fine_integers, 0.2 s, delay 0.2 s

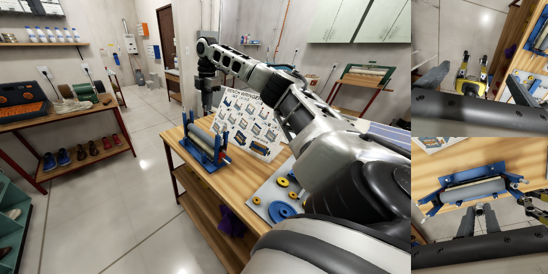R 531 -418 271, 0 0 -100, -100 5 0, 20. L 404 16 531, 0 0 -100, 0 -100 0, 110. Base. Head -40 34. Camera 109 -57 493, 63 -53 -56, -64 -77 0
53077,-41757,27143,-21648,22748,10,1956,40422,1568,53103,31403,12,5,11000,0,0,0,-6977,5998

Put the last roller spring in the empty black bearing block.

53013,-41773,27178,-21641,22743,0,1627,40340,1553,53131,31403,13,22,11000,9191,3,1,-6971,5997
